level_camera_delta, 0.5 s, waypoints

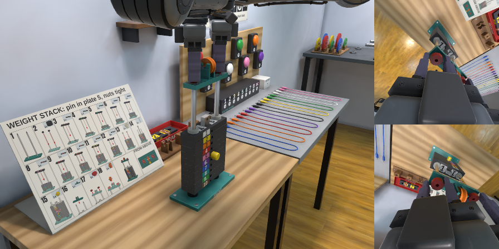R 86 209 887, 0 100 1, 0 1 -100, 39. L 17 208 792, 1 100 0, 0 0 100, 39. Base. Camera 577, 0 40 92, 100 0 0

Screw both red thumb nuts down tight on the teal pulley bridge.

R500500500500500500461 L500500500500500500461 B500500500
